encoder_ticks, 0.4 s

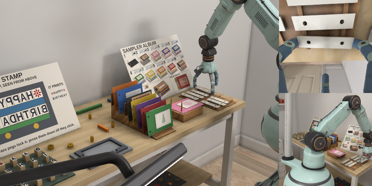R joints 22 39 101 -4 32 26, 446 -213 29, -2 -8 -100, 72 -70 4, 116, tips 0 -68 147, 57 35 147, -54 31 148. Torso joints 276. Base. Camera -405 1675 821, 52 -77 -38, -82 -57 1
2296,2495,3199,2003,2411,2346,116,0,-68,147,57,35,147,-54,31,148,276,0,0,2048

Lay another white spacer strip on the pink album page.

2256,2392,3233,2000,2480,2385,100,0,-66,147,54,31,148,-54,31,148,276,0,0,2048
